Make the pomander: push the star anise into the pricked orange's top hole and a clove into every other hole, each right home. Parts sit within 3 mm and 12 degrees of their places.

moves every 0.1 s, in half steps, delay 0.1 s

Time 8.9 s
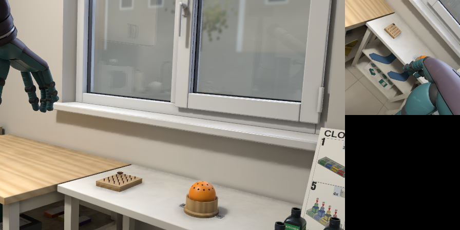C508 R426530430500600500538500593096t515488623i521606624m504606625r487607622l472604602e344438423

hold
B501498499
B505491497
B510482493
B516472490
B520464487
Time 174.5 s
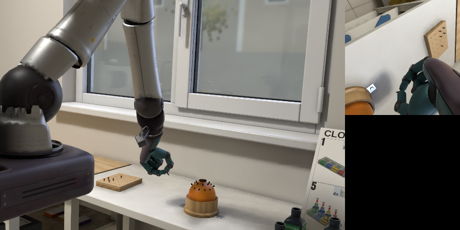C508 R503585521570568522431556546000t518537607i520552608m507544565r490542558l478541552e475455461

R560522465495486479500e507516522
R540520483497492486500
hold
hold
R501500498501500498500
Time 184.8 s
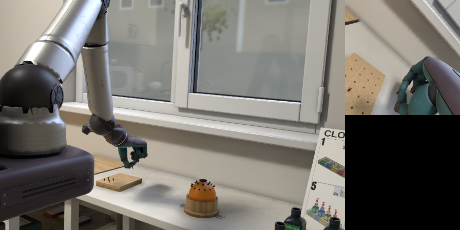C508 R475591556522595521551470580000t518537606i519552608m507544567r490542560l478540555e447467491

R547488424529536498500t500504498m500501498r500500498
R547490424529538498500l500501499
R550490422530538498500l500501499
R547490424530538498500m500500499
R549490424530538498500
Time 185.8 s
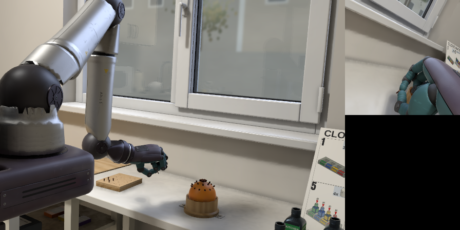C508 R496586526541580543581446523000t518537606i519552608m507545565r490542558l479541553e456473494

R553496430530538500500
R555500433530538500500
R558504434530538498500
R558510442529536498500
R556516457526534499500
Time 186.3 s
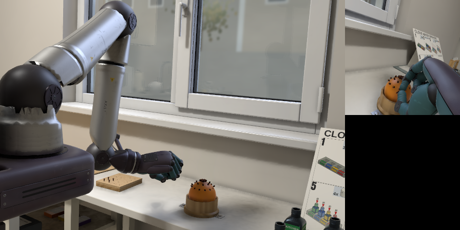C508 R509586510556569546582444484000t518537606i519552608m507545565r490542558l479541553e466482496

R548520475522528499500
R538520490517522500500
R524516498511514500500
hold
hold
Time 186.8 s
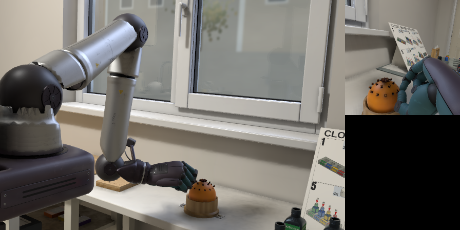C508 R518589506564562545577448464000t518537606i519552608m507545565r490542558l479541553e471487496

hold
hold
hold
R500498500
hold
hold
R500500500
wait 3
R503500499
R506502500
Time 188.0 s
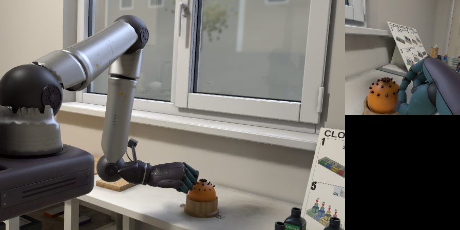C508 R519590506564562545577448463000t518537606i519552608m507545565r490542558l479541553e471487496

R510504502
R509506503
R508506503
R506508502503498497500
R506508500507498494500
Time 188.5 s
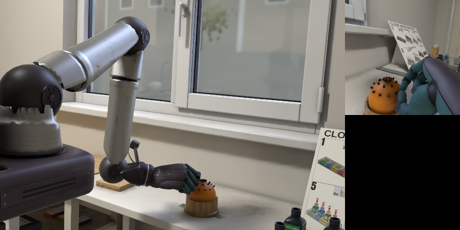C508 R520591507564562545577448463000t518537606i519552608m507545565r490542558l479541553e472488496

R506508500509496493500
R506506502508496495500
R506504502506498496500
R506504502
R506504502
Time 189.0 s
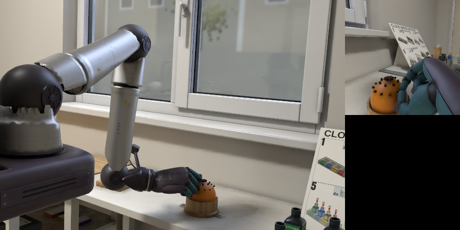C508 R522592508566557549575447462000t518537606i519552608m507545565r490542558l479541553e473493498

R506504502
hold
R503502499
hold
hold
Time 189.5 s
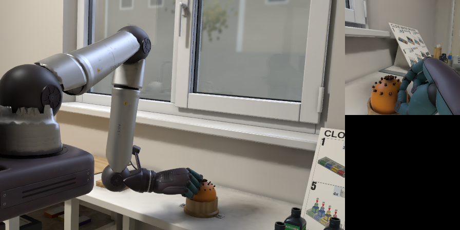C508 R522593509566557549575446461000t518537606i519552608m507545565r490542558l479541553e473494498

R501500498
hold
hold
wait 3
R499500497t500502499i500498499
R498498495t501500500i500499500
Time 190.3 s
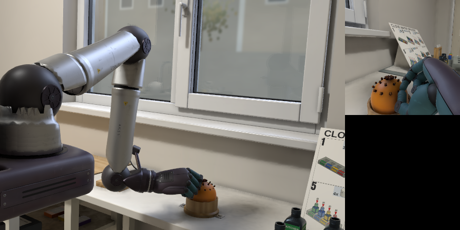C508 R522593509566557549575446461000t518537606i519552608m507545565r490542558l479541553e473494498

R496496494t500498500i500502500
R490490492t500495500i500505500
R480482491497500503500t500496500
R467476490492500510500t500499500i499506500m500499504r500499502l500499502
R447472504486500516500m500500506r500498503l500500503
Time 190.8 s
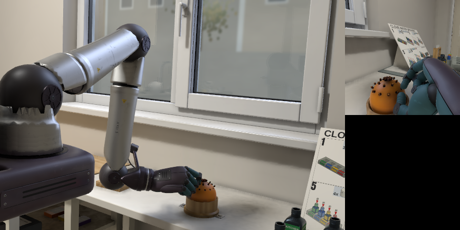C508 R520591508565558549576447462002t518534606i519556608m507544565r490542558l479541553e473492498

R428472522479500522500m500499507r500497504l500498505
R411478546475500527500m499500506r500498503
R404484565472500530500r500500502
R401492578469498531500r500500502l500500502
R400496585469498531500m500500501
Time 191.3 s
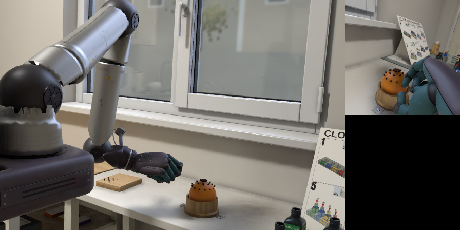C508 R503587515554576537584455470002t518535606i518560608m506543573r490539563l478539558e465478494

R402500585469498533500r500500502
R404502588469500533500r500501501l501500501
R407504589469500533500r500501501
R407506589469500533500r500501501
R407510589469498533500
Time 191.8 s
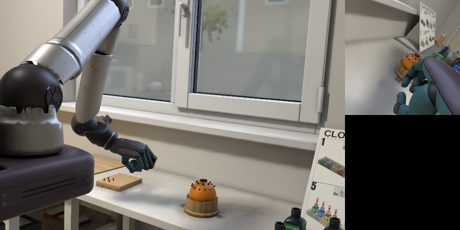C508 R481588533534592518593470479002t518535606i518560608m506543574r490540565l479539560e458472492

R410512588469498533500
R410518588469498533500
R412522587469500533500
R422532578472500530500
R436542564475500527500
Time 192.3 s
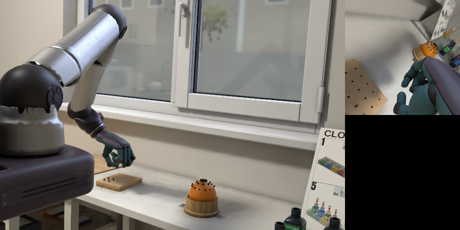C508 R461592552510599495598489484002t518535606i518560608m506543574r490540566l479539560e457481499

R457546542482498521500
R476544523487500517500
R491528507
hold
hold
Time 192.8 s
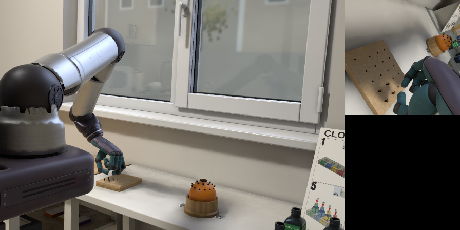C508 R453601559498598483599500484002t518535606i518560608m506543574r490540566l479539560e456495506

R501500498500498500500
hold
hold
R501508496
R501518496
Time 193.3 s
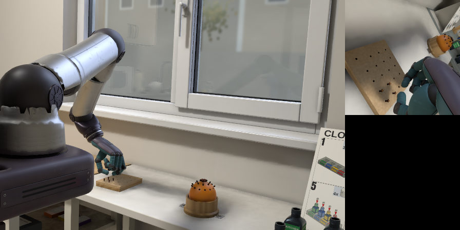C508 R453601559498598483599500485002t518535606i518560608m506543574r490540566l479539560e456495506

R501522496
R501518498
R501512498
R499508497
hold
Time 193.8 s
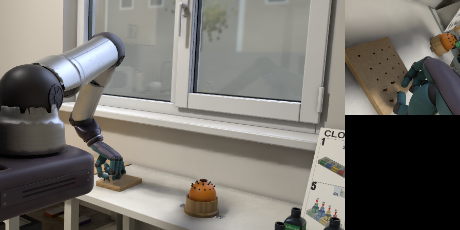C508 R453605559498598483599500485002t518535606i518560608m506543574r490540566l479539560e456498507

hold
hold
Rt499504500i500495500
hold
hold
Ri500495500
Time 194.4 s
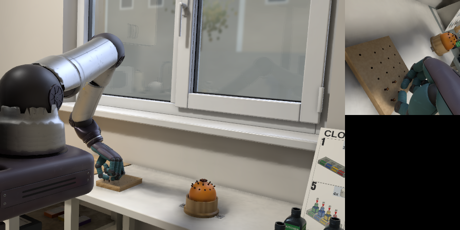C508 R453606559498598483599500485000t517538606i519556608m506543574r490540566l479539560e455498507

Ri501495500
Rt501501500
Rt501500500i500499499
Rt501503498i500498498m500500498r500500499l500500498
Ri501497497m500500497r500500497
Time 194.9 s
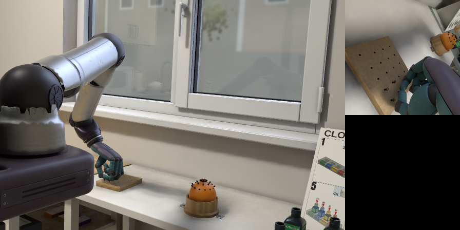C508 R453606559498598483599500485000t518538607i519553608m506543574r490540566l479539560e455498507

Rt500504498i501496498m500500497l500500497
Rm500500497r500500497
Rm500500497r500500497l501500498
R501498498m500500497l501500498
R501494498m500500497r500500497l500500498
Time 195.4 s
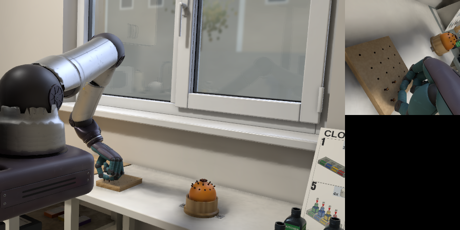C508 R453606559498598483599500485000t518538606i519553608m506544569r491540561l479539556e455498507

R501488498
R501476496502502501500m500500497r499501498l500500498
R505466493506504500500t500503498i500498498m500501498l500501498
R516454480513510500500m500501500r499502500l500501499
R532448465518516498500i500498499
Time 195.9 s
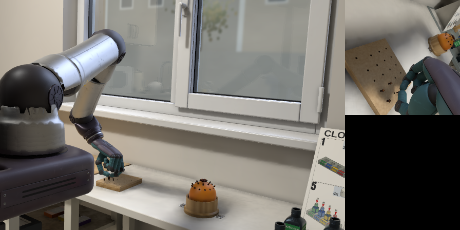C508 R453602559497599485599500484000t517538606i519553608m506544565r490541559l479540553e456496506

R554448441526522499500
R571454424530528498500
R584462410535530498500
R588468405535530498500
R591474404535530498500
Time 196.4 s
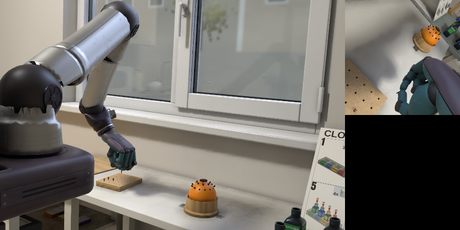C508 R468592544498600509594505465000t517538606i519553608m506544566r490542559l478541553e467476491

R590478405535530498500
R590482405535532498500
R590484405535532498500
R590486405536530501500
R590488405536530501500
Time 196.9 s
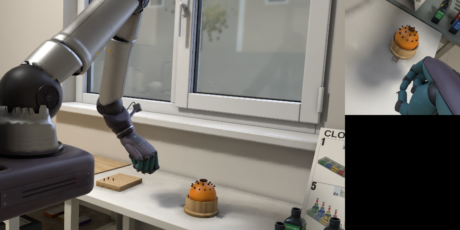C508 R486588528504595532585514449000t517538606i519553608m506544566r490542559l478541553e472464477

R592490406537530499500
R592492408535532498500
R595496409535532498500
R595498416535530498500e534492442
R593506428532528499500
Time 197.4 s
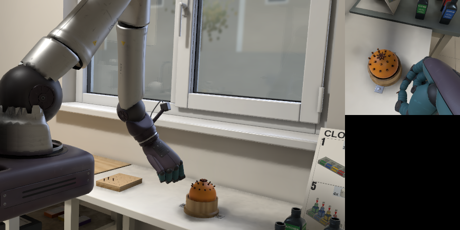C508 R507586509514583554572529437000t517538606i519553608m506544566r490542559l478541553e476457463

R586512446529526498500
R565520475524520498500
R543524499518514498500
R521518508511508500500
R509508505
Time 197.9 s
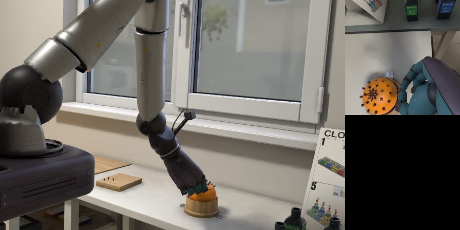C508 R522589502524572565562541433000t517538606i519553608m506544566r490542559l478541553e486460456

hold
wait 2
R501502503
R502504507
R505506510
R505506508
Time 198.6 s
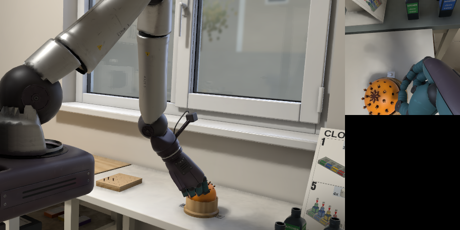C508 R523590503524571566561541433000t517538606i519553608m506544566r490542559l478541553e488462456

R504506508
R502506505499504497500
R500506506498506495500i501496498
R500504506496510492500
R500504506496510492500
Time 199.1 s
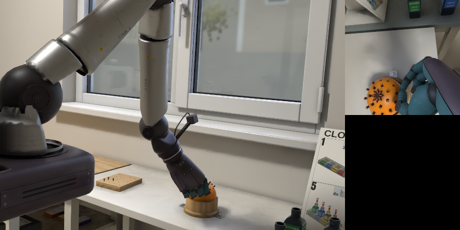C508 R524592506527571565560540431000t517538606i519553608m506544566r490542559l478541553e488464460

R500504506t500502499i500497498
R502504505m500499501r500500501l501500501
R502504505
R502504505
hold
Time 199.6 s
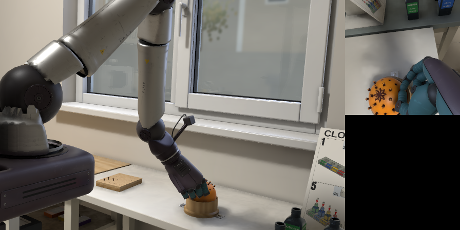C508 R524593507531571563559537428000t517538606i519553608m506544567r490542560l479541554e488466463

hold
R501498498
hold
hold
hold
